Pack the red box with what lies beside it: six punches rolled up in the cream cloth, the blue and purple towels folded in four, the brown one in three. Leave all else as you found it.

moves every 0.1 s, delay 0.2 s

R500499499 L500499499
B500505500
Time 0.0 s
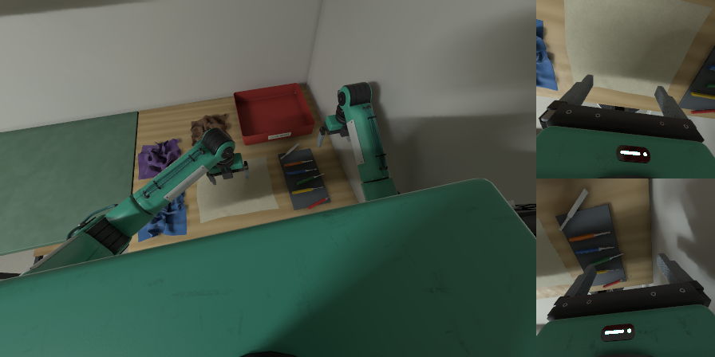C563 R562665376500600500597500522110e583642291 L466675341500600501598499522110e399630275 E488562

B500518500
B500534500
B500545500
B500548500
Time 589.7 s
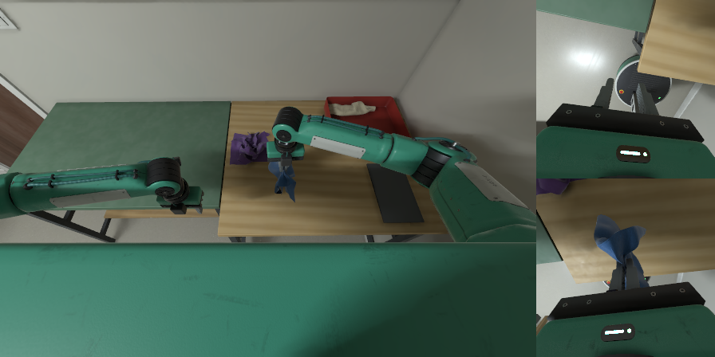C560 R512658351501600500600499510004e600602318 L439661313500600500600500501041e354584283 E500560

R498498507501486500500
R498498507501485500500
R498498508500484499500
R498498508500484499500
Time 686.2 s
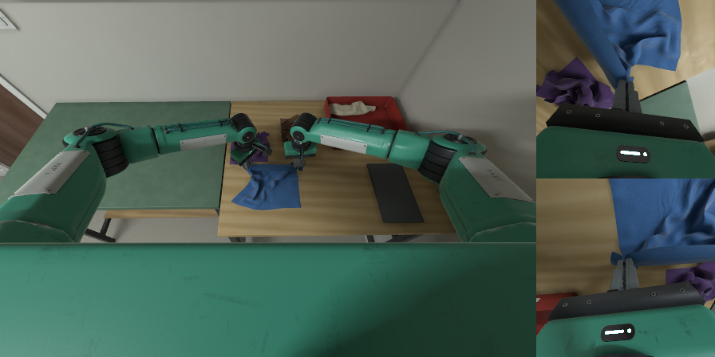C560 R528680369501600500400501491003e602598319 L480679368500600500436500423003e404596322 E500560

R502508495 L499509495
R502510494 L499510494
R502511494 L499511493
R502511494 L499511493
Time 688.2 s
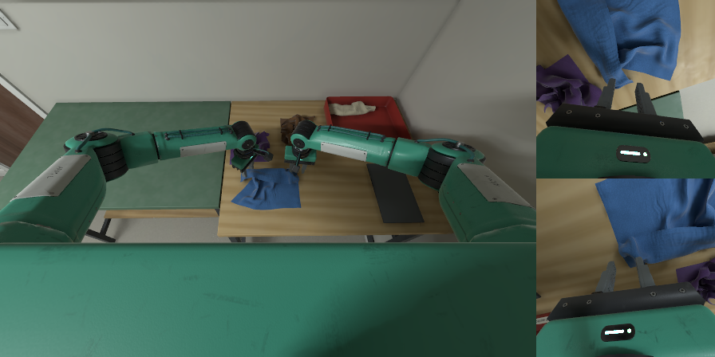C560 R529684365501600500401501513036e603601316 L480683364500600500447500415036e403598320 E500560

R499494496501515500500 L499494496500491500500
R500494496501516500500 L499494496500492500500
R500495495500516500500 L499494496500491500500
R500495495500516500500 L499495496500491500500
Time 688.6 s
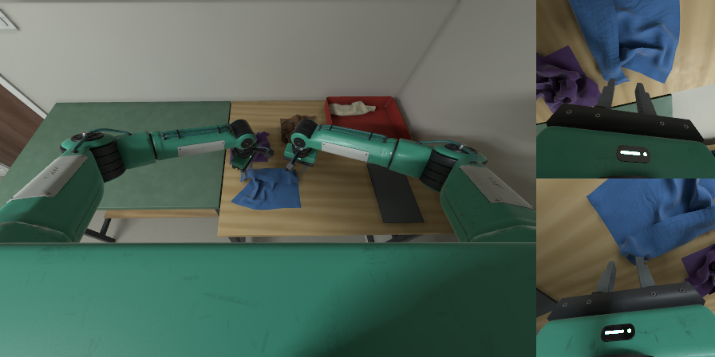C560 R528682364501600501406501535036e604602315 L479681363500600500458500409036e401598320 E500560

R499495494500517500500 L499496495500491500500
R500496494500517500500 L498496494500490500500
R500497493500518500500e501501498 L497496494500490500500
R499497493500518500500 L498496494500490500500
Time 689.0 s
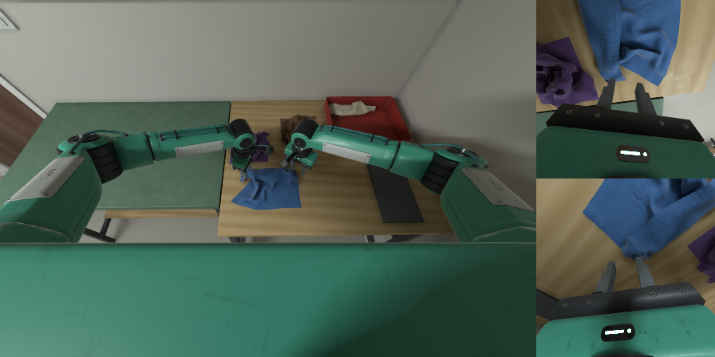C560 R529680362501600500418501557036e605603314 L479679361500600500471500404036e400598319 E500560

R499497492501518500500 L498497494501490500500
R499498492501518500500 L498498493500489500500
R500498492500519500500 L497498492500489500500
R499499491500519500500 L497499492500489501500
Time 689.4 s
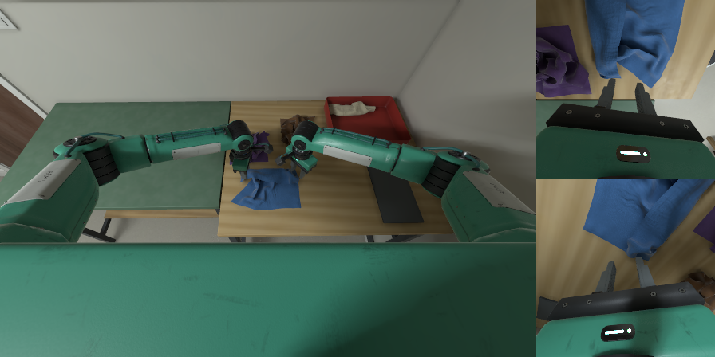C560 R528679359501600501436500577036e606605312 L478678359500600500486500401036e398599317 E500560

R500500491500519500500 L497500492500489501500
R500500491500519500500 L498500492500489500500
R500501490500520500500 L497500492500489500500
R499502490501520500500 L497501492500489500500
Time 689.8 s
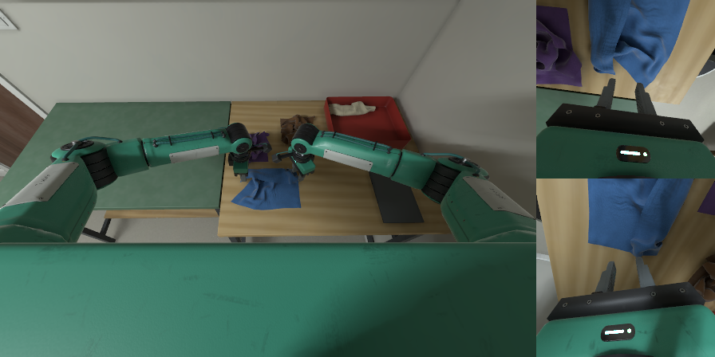C560 R528679356501600500460500591036e607608310 L477678356499600500503500400036e396601316 E500560

R499502490501520500500 L497503491500489500500e497502497
R499502490500520501500 L497503491501489500500
R500503490500520500500 L497503492501489500500
R500504490500520500500 L497503491500489500500
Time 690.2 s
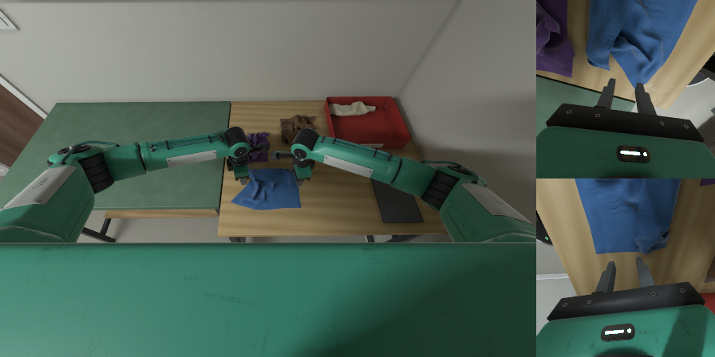C560 R528680352501600501488500599036e607611307 L476679353499600500519500402036e394602314 E500560

R499504490501520500500 L497504491500489500500
R500504490501519500500 L497505491500489500500
R500505491500519500500 L497505492500488500500
R500506491500519500500 L497505492500489500500
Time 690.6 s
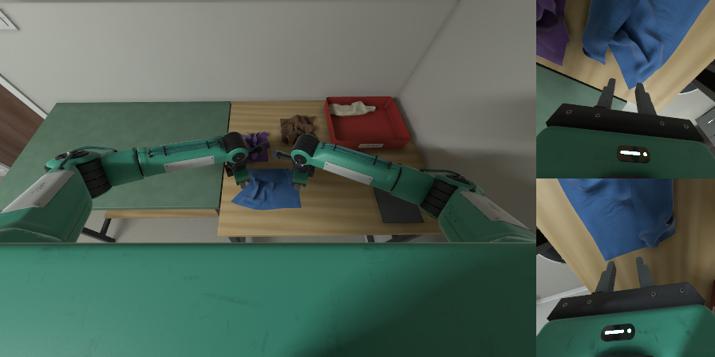C560 R528682348501600501518499598036e608615303 L474681350499600500535500406036e392604312 E500560

R499506491500519500500 L497506492500489500500
R499506491500520501500 L497506493500489500500
R499506492501519500500 L498506493500489500500
R500506492501519500500e499507494 L498506492500490500500
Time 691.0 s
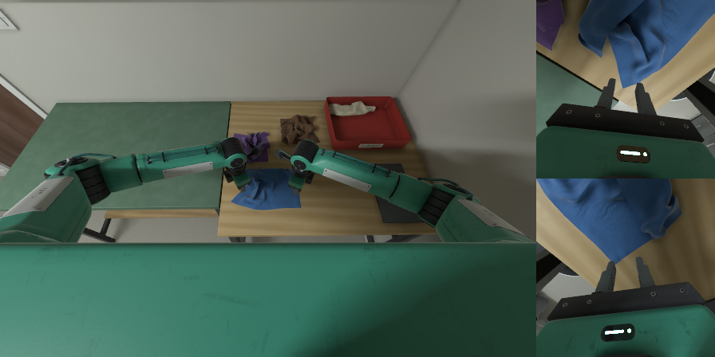C560 R528685345501600500545499589036e607619299 L473684347500600500550500414036e391607309 E500560

R500507492500518500500 L498506493501490500500
R500507493500518500500 L498507494501490500500
R499507493500518500500 L498507494500490500500
R499507493500517500500 L498507495500490500500
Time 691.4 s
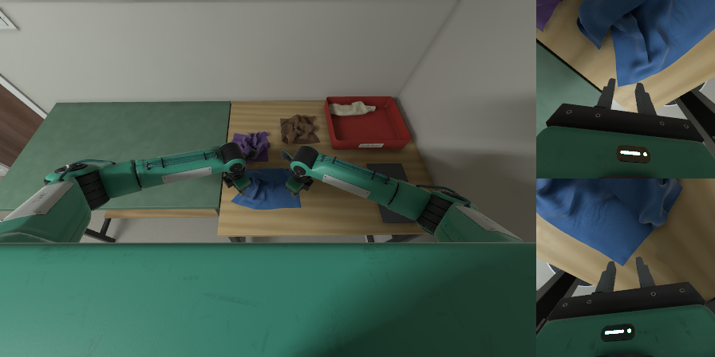C560 R528688342501600500568499573036e607622296 L472686344500600500563500422036e390609306 E500560

R500507494501517500500 L498507495500490500500
R500508495501517500500 L499508495500490500500
R500507496500516501500 L499507495500491500500
R500507496500515500500 L499507496500491500500e502503498
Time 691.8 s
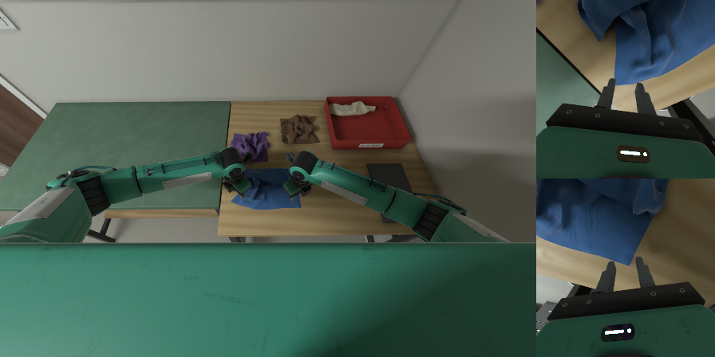C560 R528691340501600501585499553036e606626292 L471690343500600500574500433036e390612304 E500560

R500507496501515500500 L499507497500491501500
R500507496501515500500 L499507497500492500500
R500507497500514500500 L499507497500492500500
R500507497500513500500 L499506498501492500500
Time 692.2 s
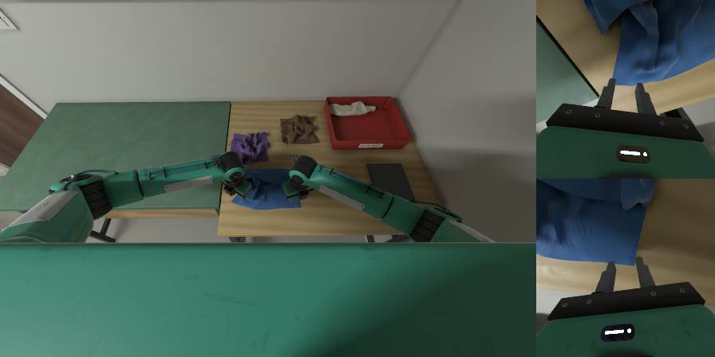C560 R527695338501600501595499532036e604630288 L471694341499600500582500443036e390614302 E500560

R500506498500513500500 L500506498501493500500
R500506498500512500500 L500506498500494500500
R500505499501511500500 L500505498500494500500
R500505499501510500500 L500505499500494500500
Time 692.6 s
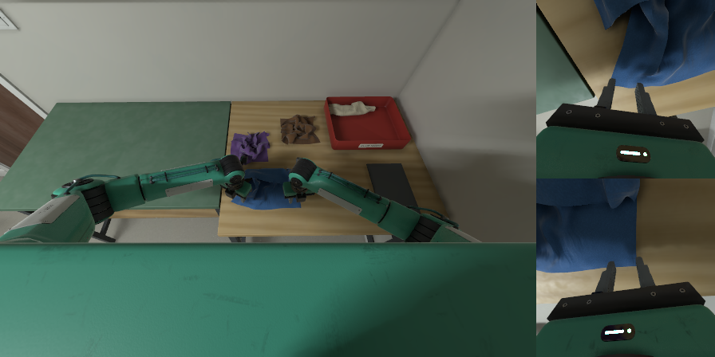C560 R527698338501600500599499513036e603633285 L471697341500600500588500453036e391616300 E500560

R500503499500507500500 L500503499500496500500
hold
hold
hold
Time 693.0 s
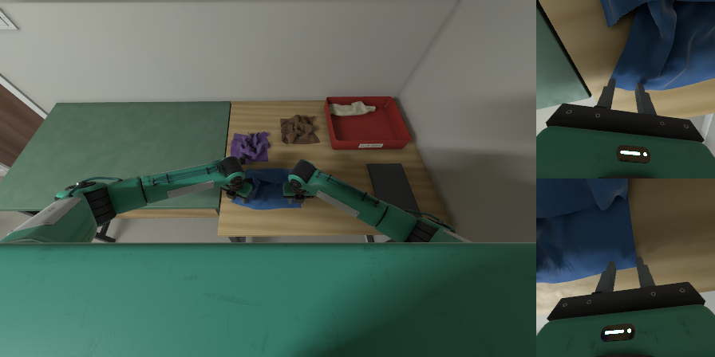C560 R527700338501600500600499500036e601635283 L471699341500600500591500459036e391618299 E500560

R499502498 L499503499
R497506496500499501500 L498507499
R496508495 L499508499
R496507495 L499507500
R498504497 L499504500
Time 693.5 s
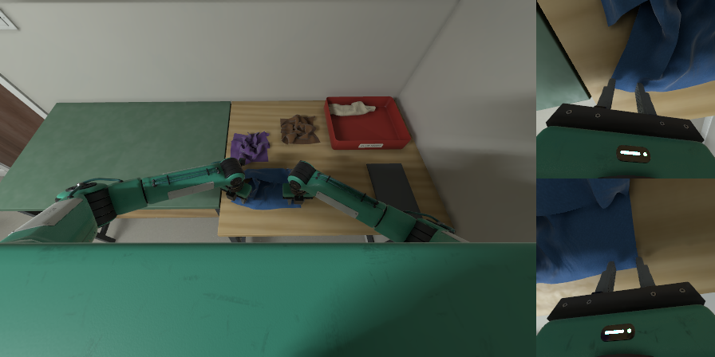C560 R527702337500600500600500501036e601635282 L470701341500600500591500459036e392619299 E500560

hold
R500500499
hold
L500500499
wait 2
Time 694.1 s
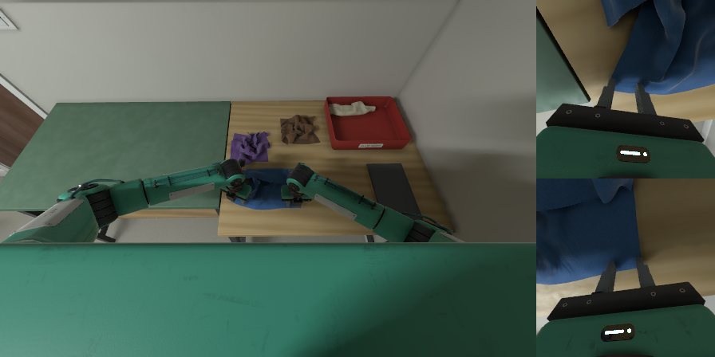C560 R526703336500600500600500501036e600636281 L470702341500600500591500459036e392619298 E500560

R500501499 L500500499
R500502499 L500502499
R500502499 L500503499
R500502499 L500502499
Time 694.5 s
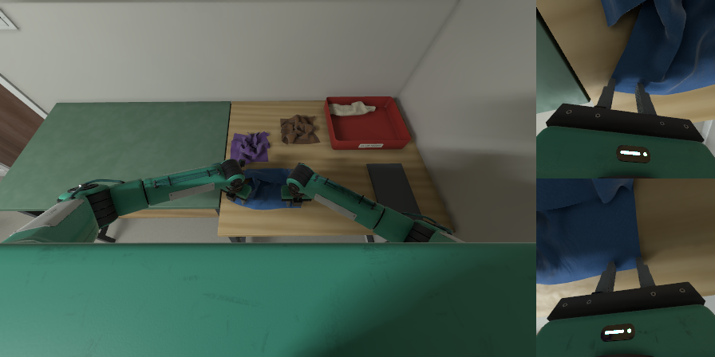C560 R526704336500600500600500501036e600636281 L470703341500600500591500459036e392619298 E500560

L500503499
R500502499500500500494 L500503499500500500494
L500502499
hold
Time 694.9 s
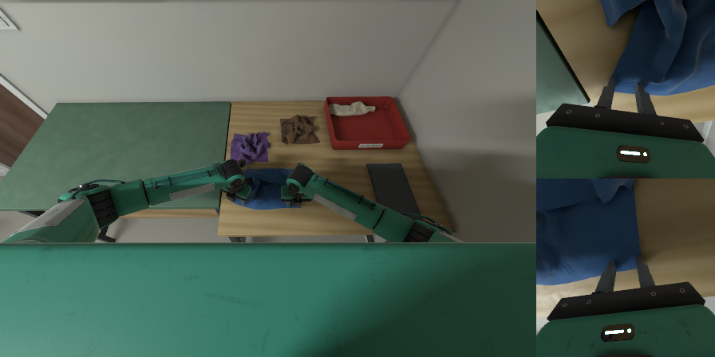C560 R526704336500600500600500501036e600636282 L470703341500600500591500459035e392620299 E500560

R501502499
R501502499500500500494 L500502499500500501494
hold
hold
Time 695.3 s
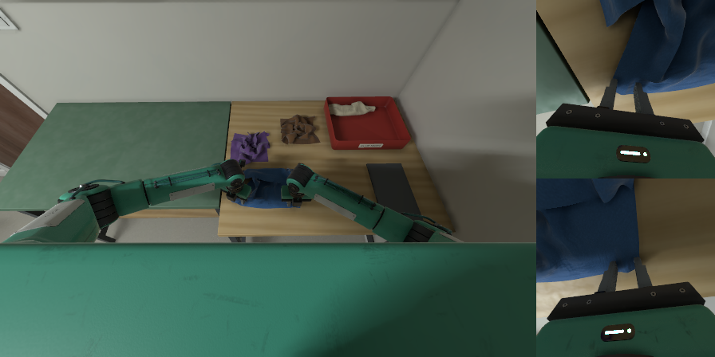C560 R526704336500600500600500501030e600636282 L470703341500600500591500459030e392620299 E500560

hold
R501502499500500500494 L499502499500500500494
hold
hold
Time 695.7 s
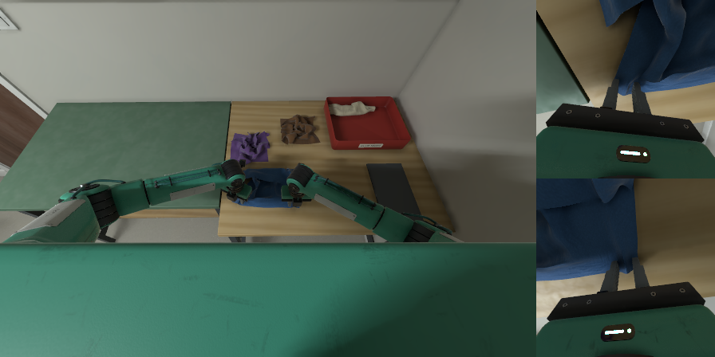C560 R526704336500600500600500501018e600636282 L471703341500600500591500459018e393620299 E500560

hold
R501502499500500500493 L499502499500500501494
hold
hold
hold
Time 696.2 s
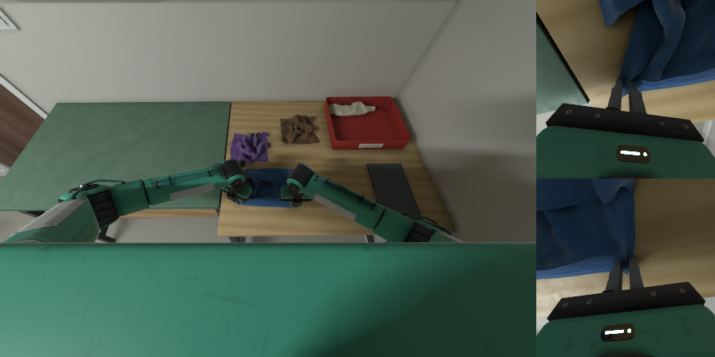C560 R525704336499600500600501501012e600636282 L471703341500600500591500458013e393620299 E500560

R502503499500500499496 L498502499500500500495
R502502499
L497503500
hold
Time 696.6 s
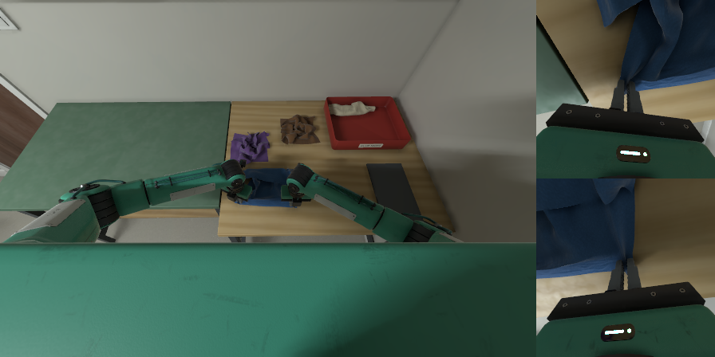C560 R525704336499600500600501501007e600636282 L471703341500600500591499458006e393620299 E500560

R503503499
L497502499
hold
hold
R503502499 L497503500
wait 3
R503503499
L497502499
hold
hold
R503502499 L497503500
hold
R503502499500499499495
hold
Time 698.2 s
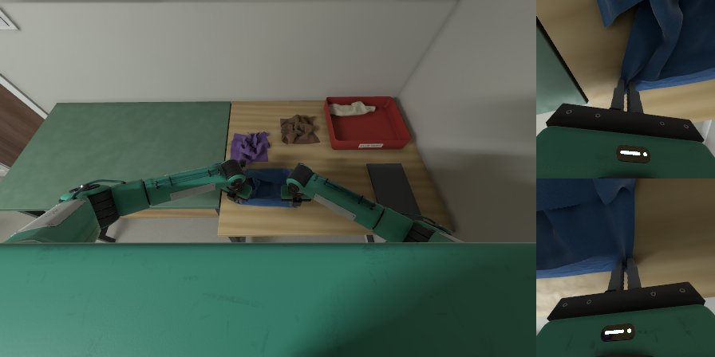C560 R525704337499600500600501501007e599636282 L471703341501600500591499458006e393620299 E500560

R504503499500500499500 L496502500
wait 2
L496503499
R504502499
hold
R504503499
hold
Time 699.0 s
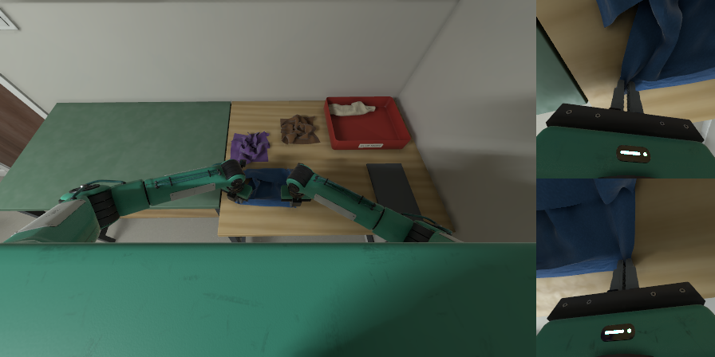C560 R525704337499600501600501501002e600636282 L471703341501600500591499458006e393620299 E500560

hold
hold
hold
R504502499
hold
hold
R504503499 L496502500
hold
hold
L496503499
R504502499
hold
R504503499
hold
hold
hold
R504502499
hold
R504503499
hold
hold
hold
R504502499
hold
R504503499
L496502500
hold
L496503500
R504502499
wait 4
R503502499 L497502499
hold
R502501499 L498501500
R502500499 L498500500
R502499499 L498499499
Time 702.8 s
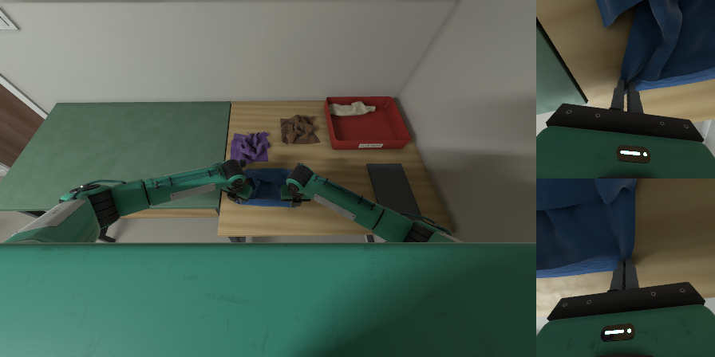C560 R525704336499600501600501501002e599636281 L471703341501600500591499458006e393620299 E500560

R501498499 L499498499500500501495
R501497499 L499497499
hold
hold
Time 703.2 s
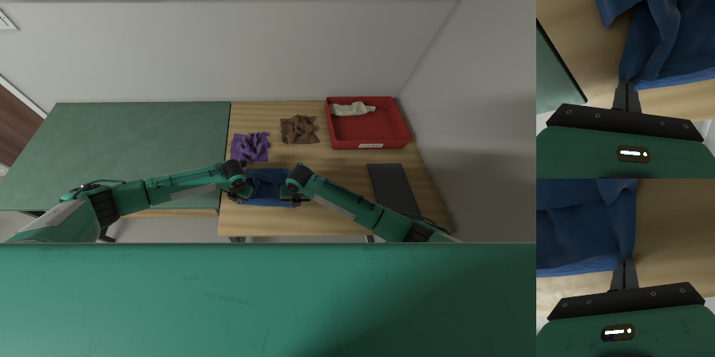C560 R524703336499600500600501501002e599636281 L472702341500600499591499458002e393620298 E500560

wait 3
R503493501 L498493501501499501500
R503487502 L499487502501498501500
R503482504 L499482503500497501500
R503480505 L499479504500496501500
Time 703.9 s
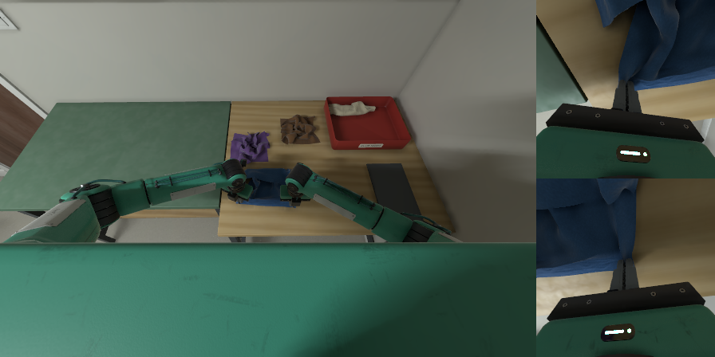C560 R524702336499600500600501501002e599636281 L472701341500600500591500459002e393620299 E500560

R503476506 L499476504500496501500
R502474506 L499474503500496501500
R502471506 L499471503500495500500
R502469506 L500469504500495500500
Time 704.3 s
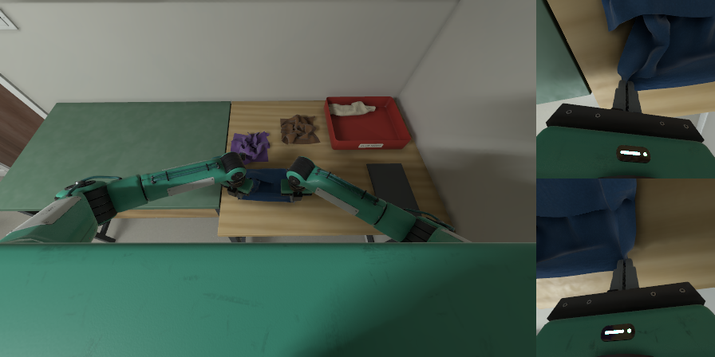C560 R525694338499600501600501501002e600635284 L472693342500600500593500463002e392617300 E500560

R503467506 L500467504500494501500
R503466505 L501466503500494501500e498488510
R503464506 L502464502500494501500
R503464506499500499500 L502463502500494501500
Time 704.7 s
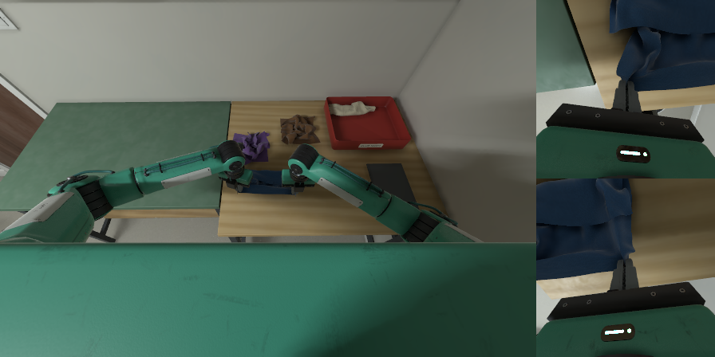C560 R525682341499600500600501501002e601632287 L473681344500600500596500470002e390614302 E500560

R502463504e501488516 L502463502500494500500
R502463503e505482520 L502463501500494500500
R502463502e511475525 L502464499500494500500
R503464501e513469527 L502464498500494501500
